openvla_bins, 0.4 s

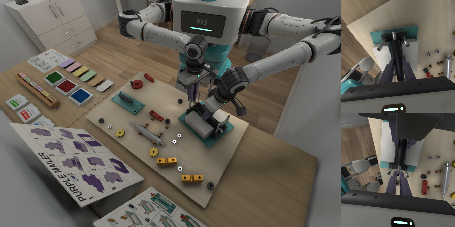R 101 -73 739, 5 59 81, -79 52 -33, 12. L 169 8 708, -10 42 90, -78 53 -33, 29. Base. Camera 681, -5 -59 -81

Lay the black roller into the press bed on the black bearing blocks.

128 128 128 128 128 128 0 128 129 130 128 128 128 84 128 128 128
